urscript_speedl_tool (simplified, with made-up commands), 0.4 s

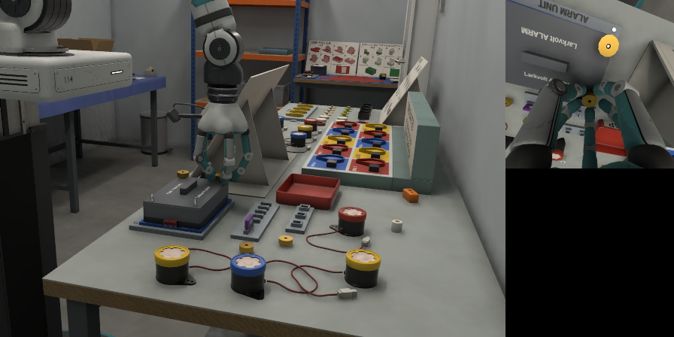R -54 294 983, 0 100 0, 80 0 61, 31, tips 0 -23 146, 22 -7 146, 14 19 147, -14 19 146, -22 -7 146. Base. Camera 1168, 1 28 96, 100 -4 0

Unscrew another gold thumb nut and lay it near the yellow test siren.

speedl(in_tool([-0.001, -0.001, -0.001, 0.00, 0.00, 1.95]), a=5)
rq_move(216)
set_thumb([0.000, 0.010, 0.003])
set_index([-0.009, 0.003, 0.003])
set_middle([-0.008, -0.010, 0.000])
set_ring([0.007, -0.010, 0.000])
set_little([0.009, 0.003, 0.002])
set_base([0.000, 0.000, 0.000])
